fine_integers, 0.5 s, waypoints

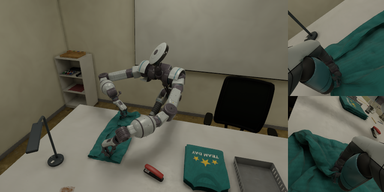R 603 -109 57, 0 0 -100, 12 99 0, 0, tips 21 53 151, 28 69 154, 7 66 152. L 1006 117 44, 0 1 -100, -43 90 0, 0, tips 23 -52 152, 30 -69 155, 6 -65 153. Base. Camera 1619 847 1051, -72 -50 -49, -58 82 1
60285,-10896,5681,-1860,-31347,36,0,2109,5272,15075,2755,6944,15410,656,6588,15221,100633,11749,4386,-6861,30612,88,0,2251,-5211,15187,3014,-6923,15494,566,-6455,15286,0,0,0

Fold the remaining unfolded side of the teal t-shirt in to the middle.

60354,-11338,5281,-1872,-31352,38,0,2507,7861,13874,2869,4818,14502,640,6083,14994,100933,10981,3986,-6807,30602,101,0,2552,-8080,13863,2912,-4594,14466,643,-5658,14886,2,20,-4
